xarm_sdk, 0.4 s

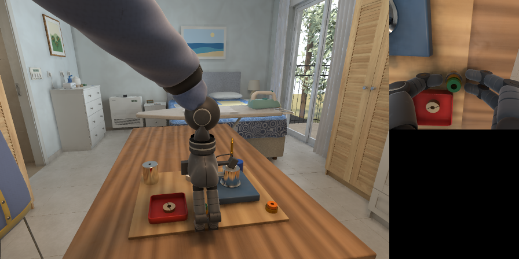R 737 -41 843, 0 0 -100, 6 -100 0, 43, tips 0 -34 158, 15 32 160, -15 32 160. Base. Camera 699 -468 1197, 5 96 -28, 100 -5 -1
arm.set_servo_cartesian([736.9, -40.7, 842.6, -180.0, 0.0, 3.6])
arm.set_gripper_position(240)
arm.move_thumb(0.0, -33.6, 158.2)
arm.move_index(15.2, 31.6, 159.8)
arm.move_middle(-15.2, 32.1, 159.9)
base.move(0.0, 0.0, 0.0)

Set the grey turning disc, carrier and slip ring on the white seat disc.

arm.set_servo_cartesian([737.0, -40.5, 842.7, -179.9, -0.1, 3.6])
arm.set_gripper_position(110)
arm.move_thumb(0.0, -20.6, 158.2)
arm.move_index(15.2, 19.6, 159.8)
arm.move_middle(-15.2, 19.8, 159.9)
